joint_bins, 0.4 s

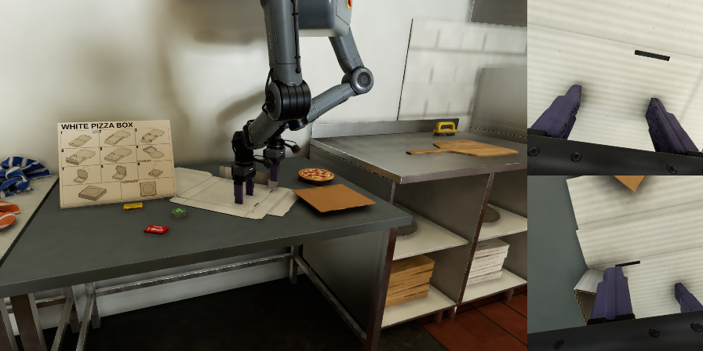R joints -31 9 -39 99 32 -65 8, 139 -90 54, 0 0 -100, 0 100 0, 0. L joints -14 8 -45 83 11 -67 35, 204 46 15, 0 0 -100, 0 100 0, 80. Torso joints 682. Base. Camera -279 1043 461, 36 -88 -31, -92 -39 2

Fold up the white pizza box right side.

135 135 112 139 147 115 124 0 128 128 128 128 128 128 128 217 128 128 128 128
